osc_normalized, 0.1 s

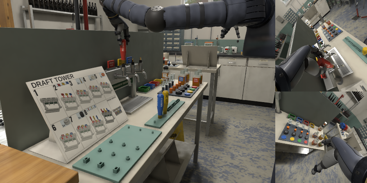R 421 -380 1225, 0 0 -100, 100 0 0, 96, tips 15 -12 123, 21 106 124, 4 106 125, -13 107 122, -28 104 102. L 618 387 1198, -1 0 -100, -38 93 0, 34, tips 16 -22 124, 24 -71 125, 7 -71 126, -10 -42 57, -22 -41 52. Base. Camera -282 1060 1233, 73 -63 -26, -65 -76 0

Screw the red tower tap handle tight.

[0.000, 0.000, 0.000, 0.000, 0.000, 0.000, -1.00, 0.000, 0.000, 0.000, 0.000, 0.000, 0.000, 0.000, 0.000, 0.000, 0.000, 0.000, 0.000, 0.000, 0.000, 0.000, -0.008, -0.002, -0.001, 0.007, 0.006, 0.306, 0.20, 0.000, 0.000, 0.000, 0.000, 0.000, 0.000, 0.000, 0.000, 0.000, 0.000, 0.000, 0.000, 0.006, 0.008, 0.026, 0.000, 0.000, 0.000]
